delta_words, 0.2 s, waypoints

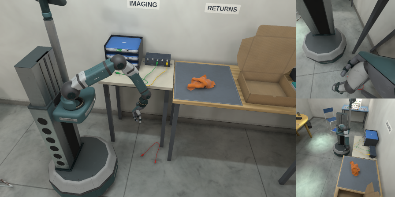R -59 1165 1125, 9 80 -59, -66 49 57, 19, tips 20 6 124, 20 41 116, 6 40 64. Base. Camera 1740, 1 64 77, 100 -2 0

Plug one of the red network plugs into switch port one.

R down 20 close 1t500499501i500499500m500501500 B500500500
